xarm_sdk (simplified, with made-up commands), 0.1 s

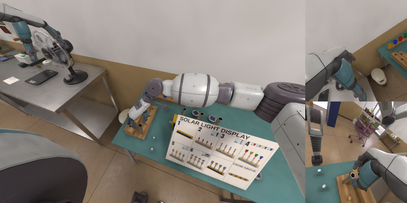R 418 209 147, 0 0 -100, -72 69 0, 34, tips 21 31 153, 34 85 155, 9 85 154. L 441 628 498, 0 0 -100, -100 -1 0, 119, tips 21 14 152, 30 -130 154, 6 -130 154. Base. Camera 159 28 691, 62 23 -75, 35 -94 0
right.set_servo_cartesian([418.1, 209.1, 147.3, 180.0, -0.2, -133.7])
right.set_gripper_position(244)
right.move_thumb(21.4, 30.6, 153.4)
right.move_index(33.6, 85.2, 154.8)
right.move_middle(9.1, 85.1, 154.4)
left.set_servo_cartesian([441.1, 627.6, 498.0, -179.8, 0.0, -89.7])
left.set_gripper_position(850)
left.move_thumb(21.4, 13.6, 151.9)
left.move_index(29.9, -129.6, 153.6)
left.move_middle(5.8, -130.1, 154.5)
base.move(0.0, 0.0, 0.0)

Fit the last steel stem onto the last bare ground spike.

right.set_servo_cartesian([418.7, 209.1, 143.4, 180.0, -0.2, -133.7])
right.set_gripper_position(236)
right.move_thumb(21.5, 32.2, 153.4)
right.move_index(33.6, 83.7, 154.8)
right.move_middle(9.1, 84.1, 154.4)
left.set_servo_cartesian([441.2, 627.6, 497.7, -179.9, -0.1, -89.7])
base.move(0.0, 0.2, 0.0)
